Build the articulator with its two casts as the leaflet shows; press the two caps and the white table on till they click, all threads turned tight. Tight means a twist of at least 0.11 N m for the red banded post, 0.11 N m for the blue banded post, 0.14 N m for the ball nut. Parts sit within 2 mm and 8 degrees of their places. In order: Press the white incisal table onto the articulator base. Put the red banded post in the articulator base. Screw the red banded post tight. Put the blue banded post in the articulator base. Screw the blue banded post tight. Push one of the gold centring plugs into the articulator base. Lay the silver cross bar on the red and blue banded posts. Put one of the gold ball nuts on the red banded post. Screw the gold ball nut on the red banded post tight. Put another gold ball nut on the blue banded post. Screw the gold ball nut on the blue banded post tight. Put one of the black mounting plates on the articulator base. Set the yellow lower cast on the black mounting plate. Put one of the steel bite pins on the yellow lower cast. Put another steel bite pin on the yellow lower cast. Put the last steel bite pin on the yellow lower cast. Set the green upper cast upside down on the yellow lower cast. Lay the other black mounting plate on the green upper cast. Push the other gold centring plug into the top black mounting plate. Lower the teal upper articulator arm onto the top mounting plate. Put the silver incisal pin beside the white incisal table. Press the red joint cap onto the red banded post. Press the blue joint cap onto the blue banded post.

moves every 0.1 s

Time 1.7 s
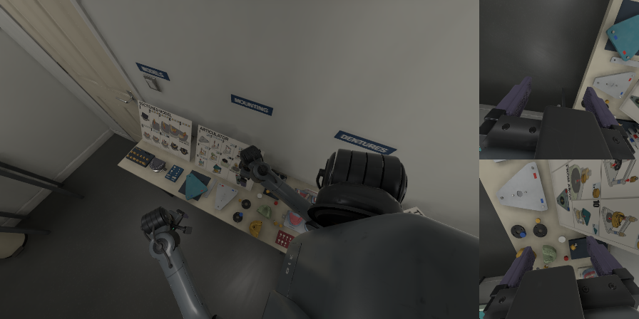C562 R510694330500600500544500590094e572650266 L431693269500600500544500590094e480647194

hold
R500501497 L501500498
R500502492500500501460 L504501494500500500460
R499505481501499502460 L510504484500500501460
R498509467501498503460 L516506473501501502464
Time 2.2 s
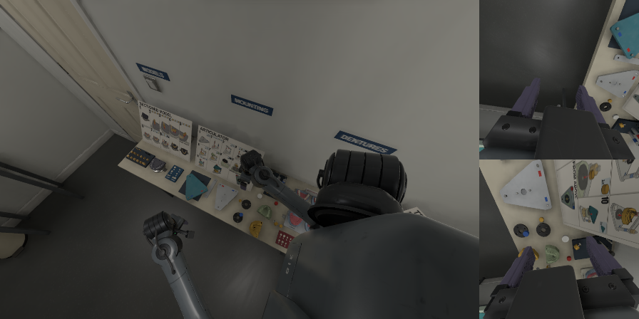C562 R509695324498600501543500590085e575649263 L434694264499600500544500590058e482648190

R499513457502498504460 L521508465501501502500
R499513453502497504466 L523508461501501502500
R498513452502497504500 L524508460501501502500
R497513452502497505500 L524509459501501503500
R498514452502498505500 L525509459501501503500
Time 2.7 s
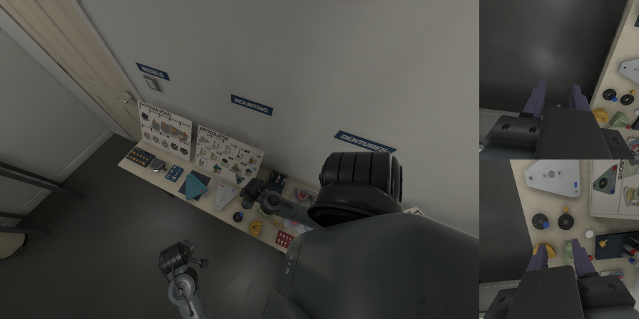C562 R508703297490599505539500592044e593641257 L447698242494600503546500589044e496653166

R498513452501498505500 L525508459502501502500
R506512459501497505500 L524508460502501502500
R517511468501498504500e525482508 L524509459501501502500
R530509480501499503500e529473485 L525509458501501502500
R541507491501500503500e534462469 L525509459501501503500
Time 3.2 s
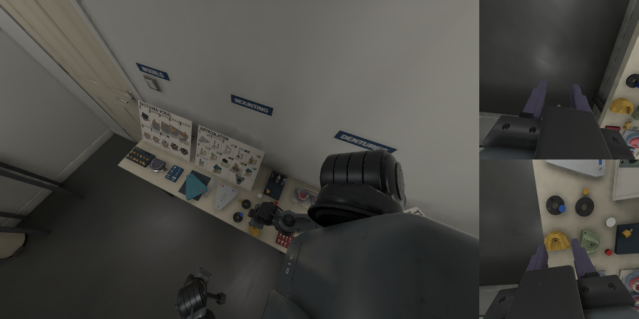C562 R517709280483598507536500593044e609630265 L460703219489599506548499588044e508648139

R545506498501500503500e533458472 L525509459501501503500
R543506500501500503500 L524508459501501502500
R534504501 L524508460501501502500
R521502501500500501500 L525509460501501503500
R508501500 L523508459502501503500
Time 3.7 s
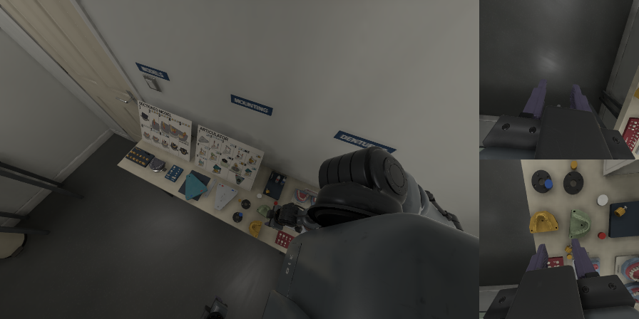C562 R535711280479597508536500593044e623612258 L474707196484598509550500587044e501631108

R502501500 L522508458502501502500
L525508461501501502500
R501500501 L522508464501501502500
L515506472500501502500
L510503483500501501500
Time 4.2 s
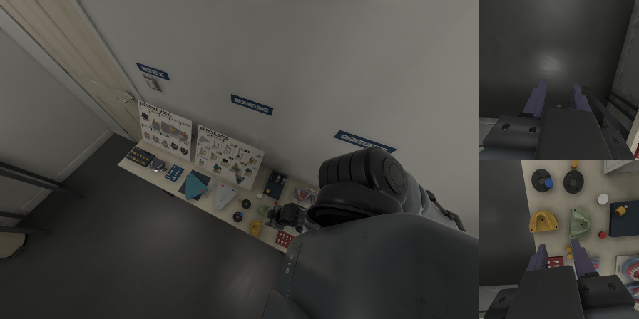C562 R536711280479597508536500593044e623612258 L485711178481598511551500586044e489615095

L505501493
hold
hold
hold
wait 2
B502501496
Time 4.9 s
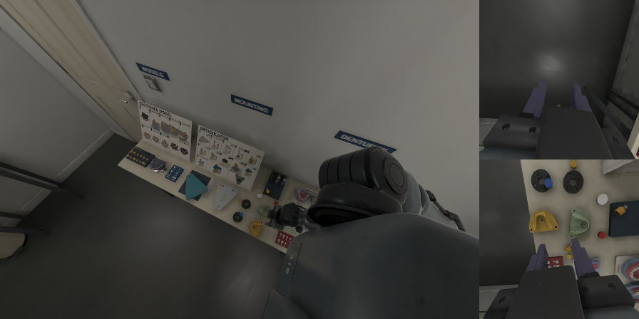C562 R536711280479597508536500593044e623612258 L485711177481598512552500586044e489613094

B505503490
B508506483
B511508476
B515509470
B518511464
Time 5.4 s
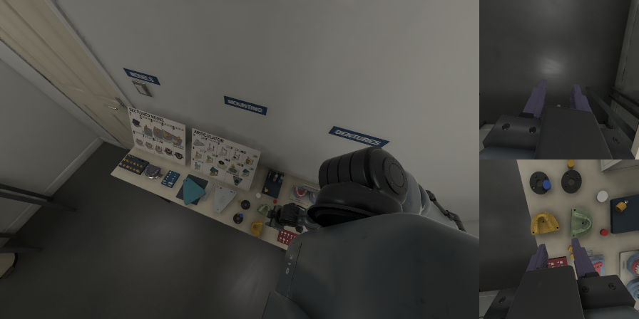C562 R538712277479597508536500593044e626612257 L488712174481598512552500586044e494614091

B520513458
B523515452
B526516447
L499500500 B529518442
B531519438
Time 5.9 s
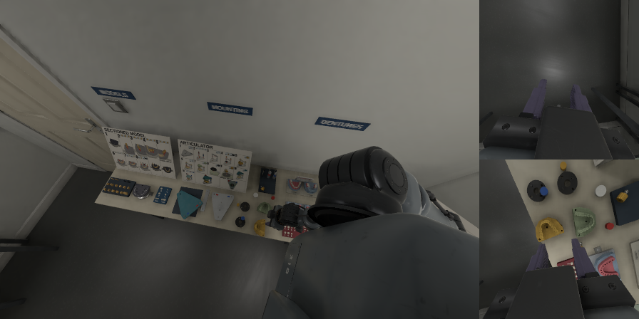C561 R542712281479597508537500593044e630612261 L491712178481597512552500585044e498614095

B533520434
B534520430
B536521426
B538522423
B539523421
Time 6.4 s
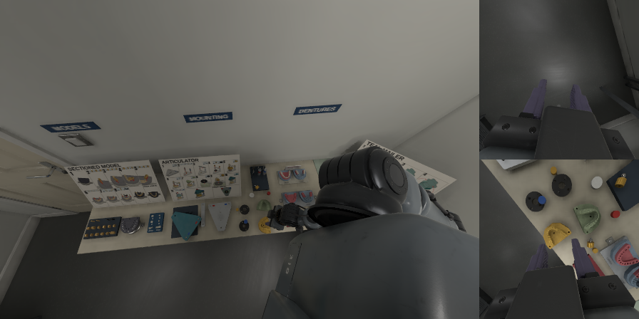C561 R540711278479597508538500593044e628611258 L488711176481597512553500585044e496613092

B540524420
B541524419
B541524418
B541524417
B541524418
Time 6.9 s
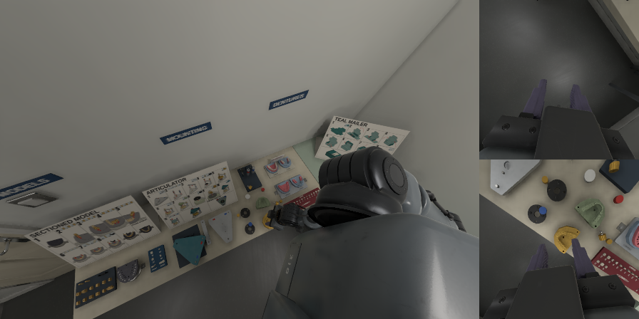C561 R538712278479597508539500592044e626612257 L484712177481597512554500584044e492614093

B540523419
B539523420
B538522422
B537522425
B536521428
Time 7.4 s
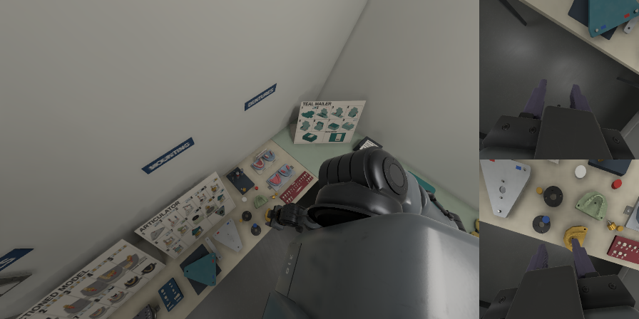C562 R537712275479597508538500592044e626613254 L485712173481597512553500585044e492614090

B534520432
B532519436
B529518440
B527517445
B524516450
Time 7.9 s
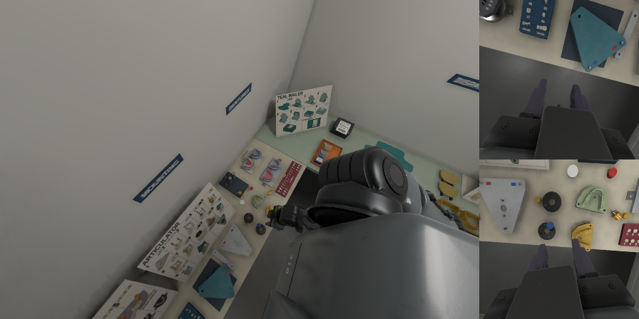C562 R537712279479597508536500593044e625612259 L487712175481598512552500586044e494614092

B521514455
B519512461
B516510468
B513508474
B509506480
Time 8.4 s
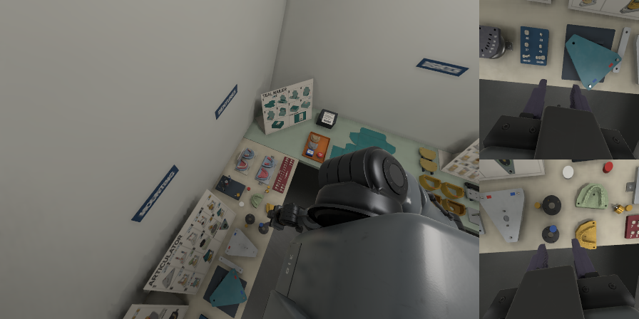C562 R536713282479597508535500594044e624613262 L487712178481598511551500586044e492614096

B506504487
B503502494
hold
hold
R500499500 L500499500
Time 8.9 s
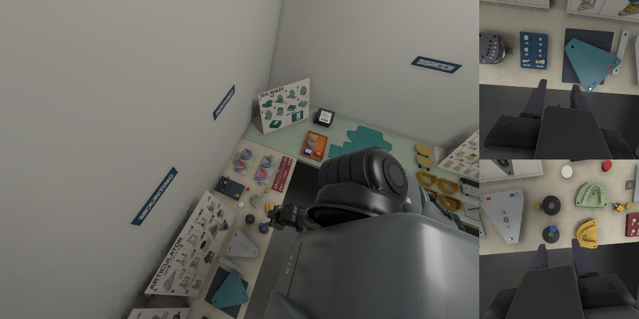C562 R536712282479597508535500594044e624613262 L488712178481598511550500586044e492614096

R500494500e500494500 L500494500e500494500
R500487500e500487500 L500487500e500487500
R500484500e500483500 L500484500e500483500
R500486500e500486500 L500486500e500485500
R500493500e500492500 L500493500e500492500
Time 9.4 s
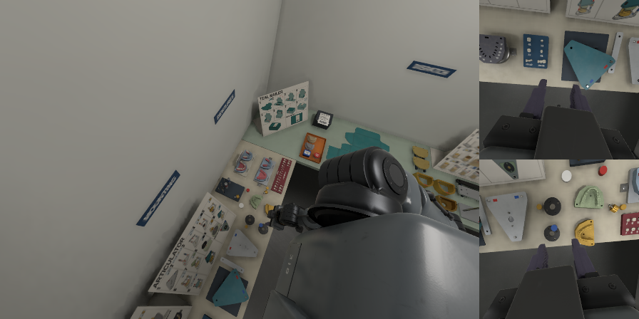C562 R536711278479597508535500594044e624612258 L488711174481598511550500587044e492613092

hold
hold
hold
hold
R500498500 L500497500
R498496501 L500494500
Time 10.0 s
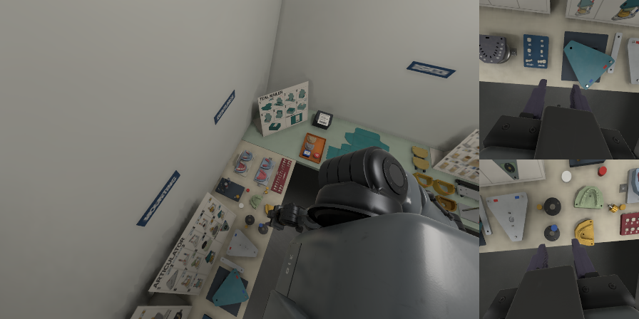C562 R536711278479597508535500594044e624612258 L488711174481597511550500587044e492613092

R493499505500500499500 L501490502
R487505510499501498500 L501488507501501502500
R479516515498502496500 L503496517503504504500
R475526519498502495500 L506508526504506506500
R472530522498502495500 L506518533505506508500
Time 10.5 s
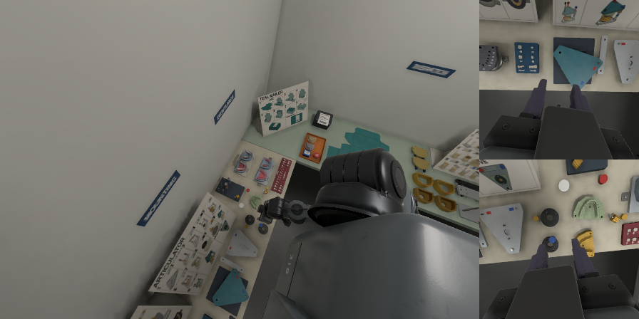C562 R526719286485599506537500593044e615625260 L489710183475595517556499583044e498619095

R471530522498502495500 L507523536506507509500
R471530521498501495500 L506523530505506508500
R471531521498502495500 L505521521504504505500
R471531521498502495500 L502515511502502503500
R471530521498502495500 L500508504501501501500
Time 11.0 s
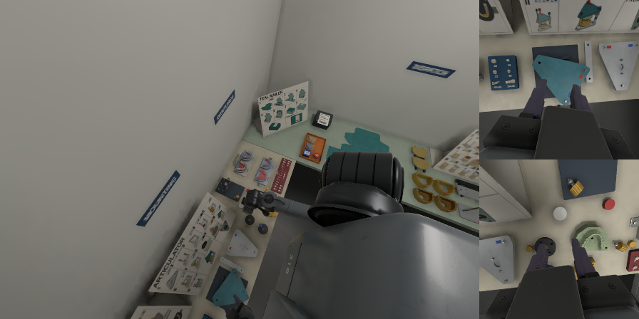C562 R510737298495600502540500592044e591644264 L492721195467591526562500578044e506630106

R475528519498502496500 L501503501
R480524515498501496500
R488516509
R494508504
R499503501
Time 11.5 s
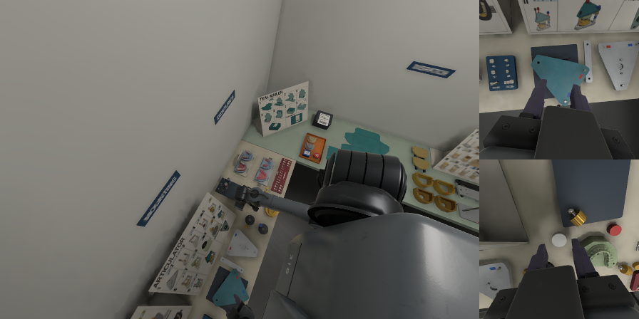C562 R502746303500600500541500591044e576650270 L492721195467591526562500578044e506631106

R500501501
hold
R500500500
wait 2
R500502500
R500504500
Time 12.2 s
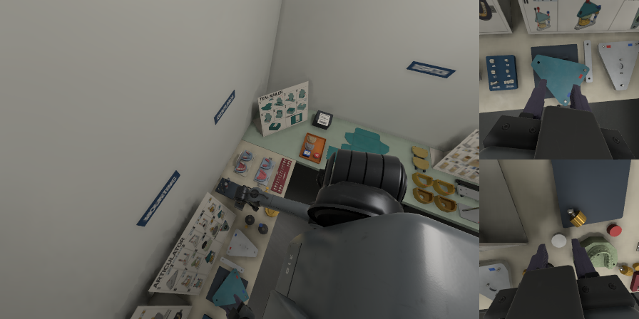C562 R502747303500600500542500591044e575650270 L492721195467591526562500578044e506630106

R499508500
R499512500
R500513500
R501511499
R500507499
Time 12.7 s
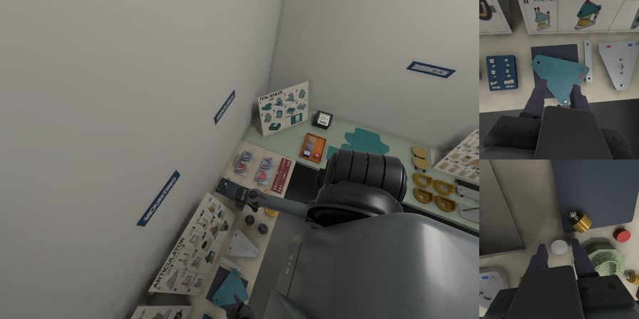C562 R502753303500600500542500591044e573651272 L492721195467591526562500578044e506630106

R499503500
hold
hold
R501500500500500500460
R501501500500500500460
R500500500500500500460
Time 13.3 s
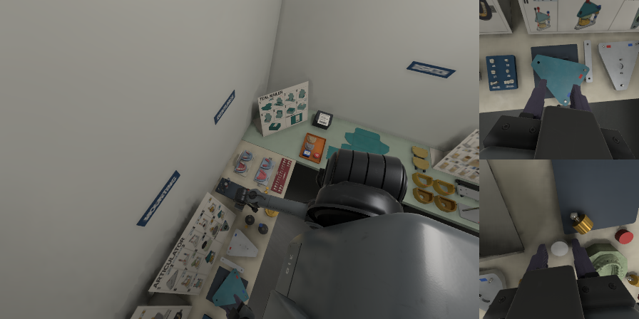C562 R502754303500600500542500591044e572651272 L492721195467591526562500578044e506630106

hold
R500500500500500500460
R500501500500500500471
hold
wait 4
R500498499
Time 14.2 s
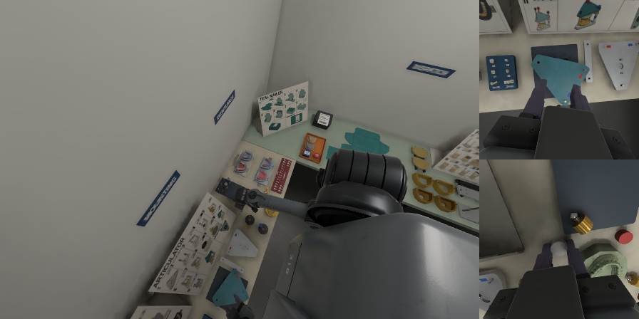C562 R502753303500600500542500591028e572651272 L492721195467591526562500578044e506630106

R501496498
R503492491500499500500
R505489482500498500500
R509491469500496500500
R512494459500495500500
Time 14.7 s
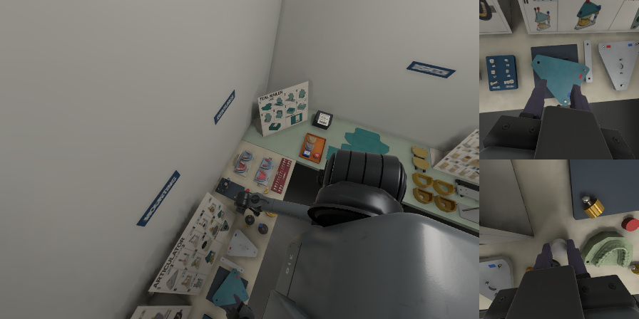C562 R504749295500600500538500592028e579649270 L492721195467591526562500578044e506630106

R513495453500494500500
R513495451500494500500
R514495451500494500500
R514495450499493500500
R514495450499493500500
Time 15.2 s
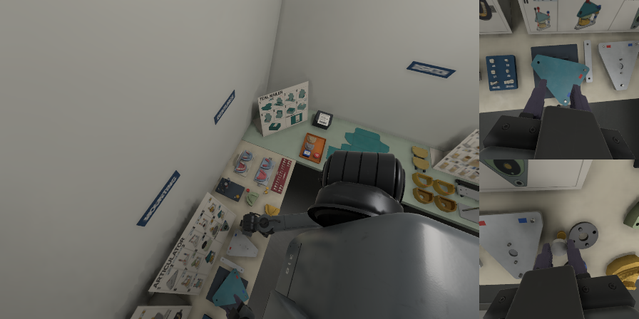C562 R512746268500600500527500596028e590645271 L492721195467591526562500578044e506630106

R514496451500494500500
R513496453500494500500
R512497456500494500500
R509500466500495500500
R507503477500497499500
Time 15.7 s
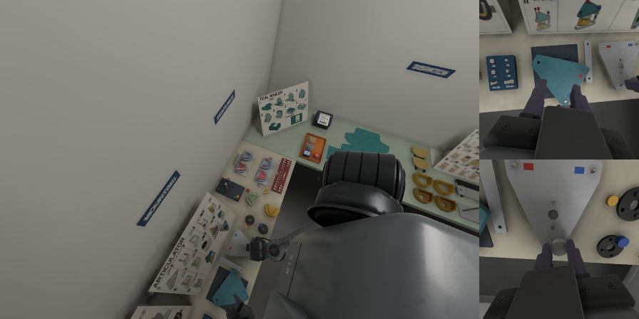C562 R519745244499600500516500599028e590645274 L492721195467591526562500578044e506630106

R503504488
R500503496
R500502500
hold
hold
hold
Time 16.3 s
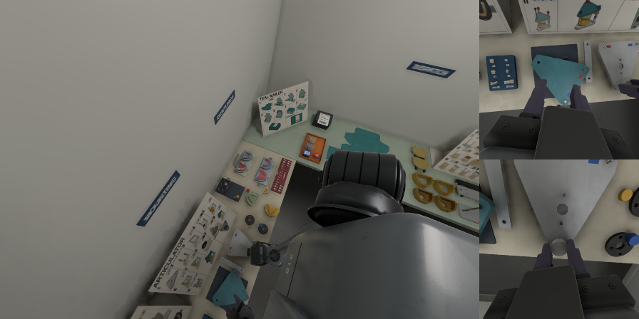C562 R520746241500600500515500599028e589646273 L492721195467591526562500578044e506630106

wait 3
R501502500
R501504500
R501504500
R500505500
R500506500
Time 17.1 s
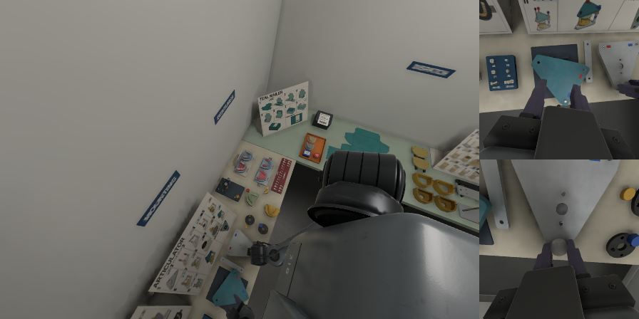C562 R520748241500600500515500599028e589646272 L492721195467591526562500578044e506630106

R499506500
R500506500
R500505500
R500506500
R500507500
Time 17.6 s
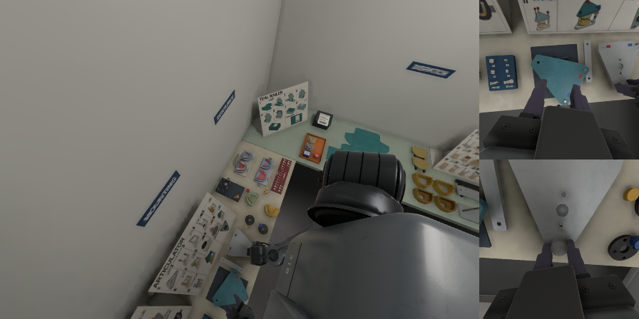C562 R520750241500600500515500599029e588646271 L492721195467591526562500578044e506631106

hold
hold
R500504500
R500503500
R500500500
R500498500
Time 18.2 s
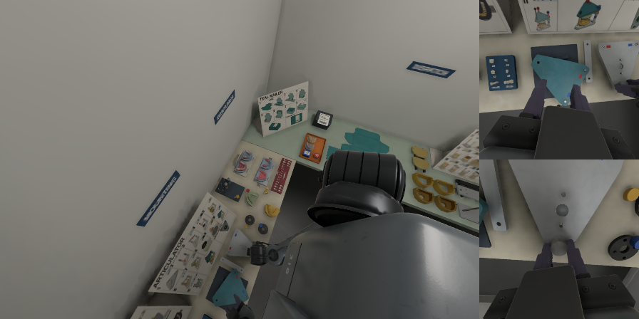C562 R520750241500600500515500599028e588646271 L492721195467591526562500578044e506631106

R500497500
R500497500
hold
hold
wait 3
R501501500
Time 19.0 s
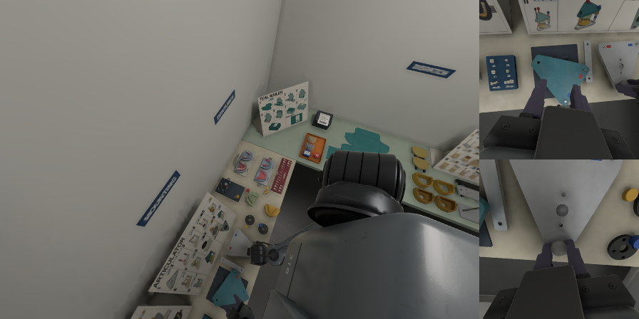C562 R520749241500600500515500599028e588646271 L492721195467591526562500578044e506630106

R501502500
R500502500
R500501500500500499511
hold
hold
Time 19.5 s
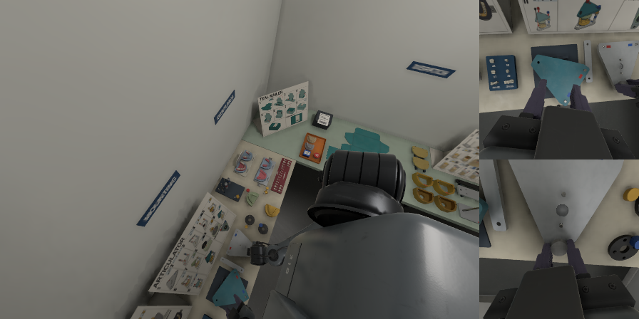C562 R520750241501600500515500599028e588646271 L492721195467591526562500578044e506630106

hold
hold
R500497500 L500497500
R500492500 L500494500
R501481500 L502489503500501500500
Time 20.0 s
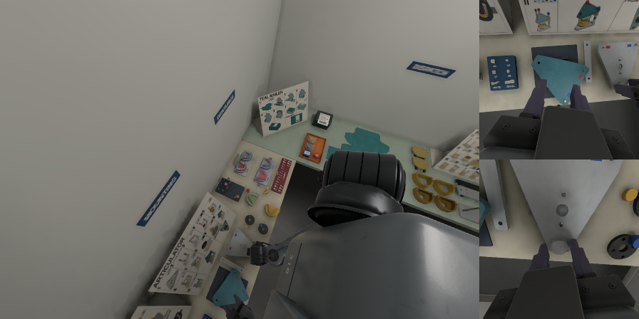C562 R520748241501600500515500599040e588646272 L492720195467591526562500578044e506630105

R500470500 L505488508500502500460
R500460500 L510497519500504500460
R499454501 L515507529499506500460
R498454504500499500500 L519516536499507500462
R496458509500498500492 L522521538500508500500e510522532
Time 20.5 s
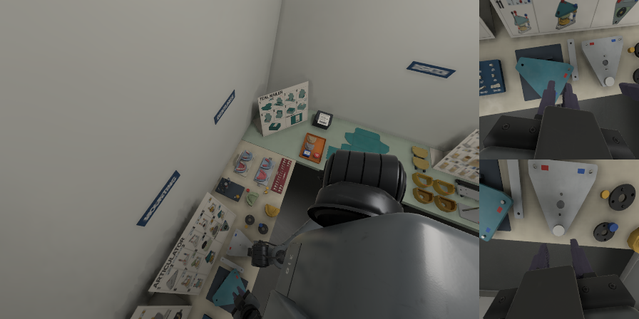C562 R520726242500600500515500599040e589645286 L499721207470591528569500572009e512637114

R491471520500495500500 L522522539500508500500e507521534
R485484532500492500500 L522522540500508499500
R482493539500490499500 L523523540500509499500
R479498544500489500500 L523522539500509499500
R478500547500489500500 L521522538500508499500
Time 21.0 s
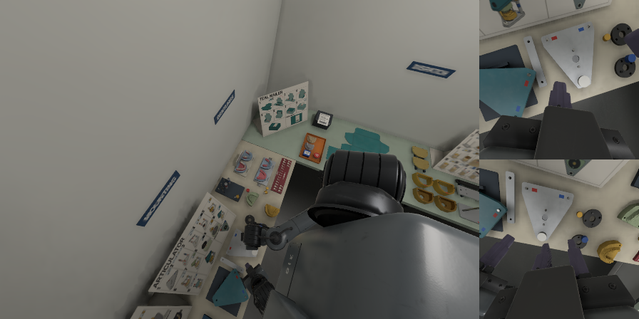C562 R510717260500600499500501600032e592643285 L509733230475591533580500560000e515646135

R480500548501489500500 L521522535499508499500
R479500548501489501500 L516522528499506500500
R478500548501489501500 L511521519500504500500
R479500547500489500500 L506516509
R478500547500489500500 L502511503
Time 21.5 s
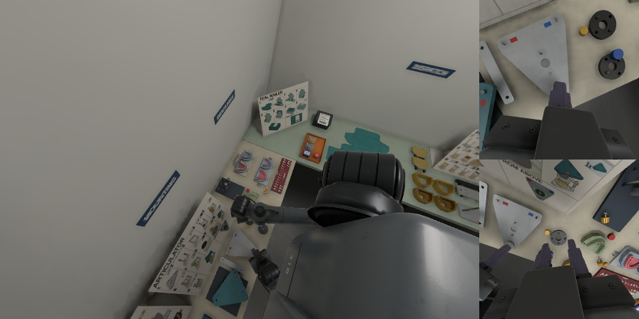C562 R499717286501600500478501598032e585646268 L517745244479591535585500552000e518650150

R479500547501489500500 L500508500
R479500547501489500500 L500505500
R478500547500489501500 L500503501
R478499547500489501500 L500503501
R479499548501489500500
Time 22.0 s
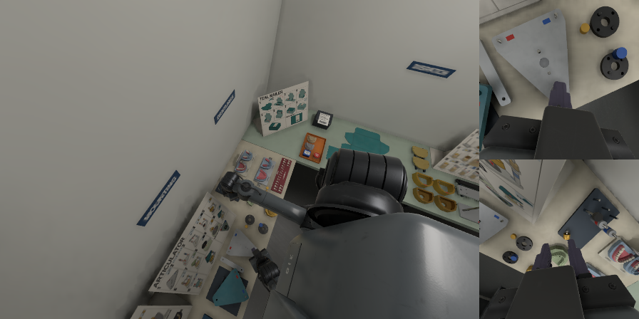C562 R488718311500600499457501590032e566652267 L519747243479591534585500552000e520650151

R480500547501489500500
R482505541500490500500
R485512533500492500500
R491521522501495500500
R497526511
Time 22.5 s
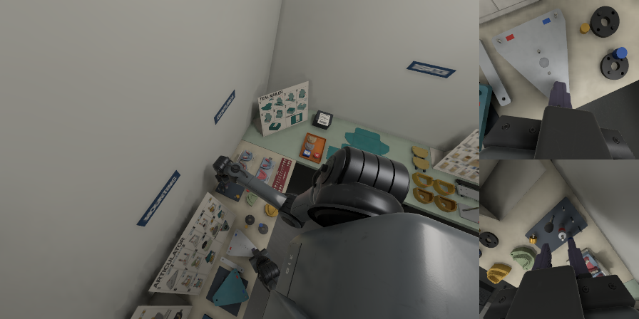C562 R479723331500600499443501582032e550653278 L519747243479592534585500552000e520650151

R500520503
R500511500
R500505501
hold
R500500501
